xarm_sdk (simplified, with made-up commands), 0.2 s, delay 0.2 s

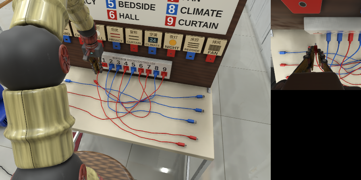R 705 168 108, 11 -1 -99, -2 -100 0, 12. Camera -42 -175 820, 66 12 -74, 17 -99 -1
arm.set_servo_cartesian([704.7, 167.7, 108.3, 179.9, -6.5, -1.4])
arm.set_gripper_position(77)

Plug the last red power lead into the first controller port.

arm.set_servo_cartesian([728.9, 160.9, 100.6, 179.6, -7.0, -2.9])
arm.set_gripper_position(1)
